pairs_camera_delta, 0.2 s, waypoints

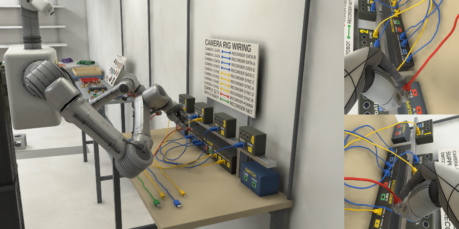R 60 58 1575, 64 76 13, 11 -26 96, 0, tips 17 41 134, 17 64 135, 7 49 67, -11 47 60. L -75 -11 1928, 40 60 69, -73 -25 64, 1, tips 16 -37 133, 17 -61 135, 7 -48 68, -11 -47 60. Base. Camera 652, 0 -96 -27

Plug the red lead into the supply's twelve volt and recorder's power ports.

R: position x=-2 y=-9 z=+52 rotation rx=+0.4 ry=-7.8 rz=-1.9 grip=+1 thumb thumb_x=+4 thumb_y=+35 thumb_z=-17 index index_x=+8 index_y=-36 index_z=-19 middle middle_x=+0 middle_y=+0 middle_z=+0 ring ring_x=+0 ring_y=+0 ring_z=+0 | L: position x=+13 y=+2 z=+13 rotation rx=-0.5 ry=+7.8 rz=+2.0 grip=-1 thumb thumb_x=+4 thumb_y=-34 thumb_z=-16 index index_x=+7 index_y=+34 index_z=-19 middle middle_x=+0 middle_y=+0 middle_z=+0 ring ring_x=+0 ring_y=+0 ring_z=+0
